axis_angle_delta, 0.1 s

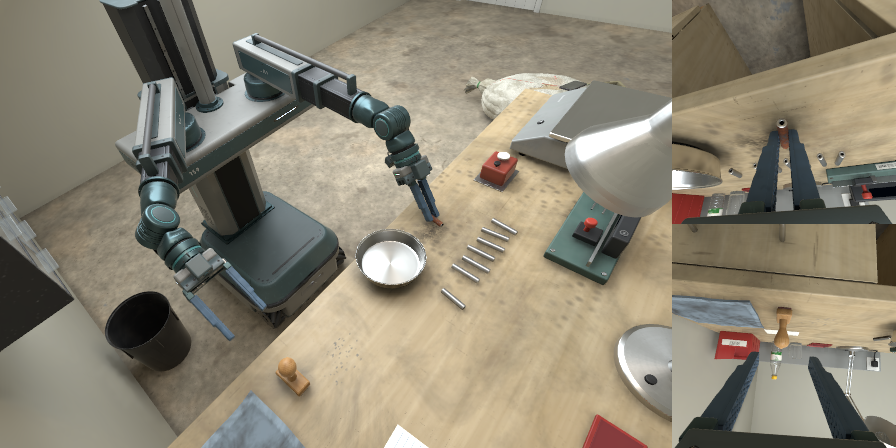R 667 -417 883, 91 0 -41, 0 100 0, 62. L 755 67 795, 61 -14 -78, 22 98 0, 11. Camera 1038 -507 1459, -50 46 -74, 74 66 -9

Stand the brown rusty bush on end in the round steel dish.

right position: 0.1 0.0 0.0
left position: 0.0 -0.1 0.2; rotation: -0.20 -0.90 -0.38 0.7; gripper: 0.0
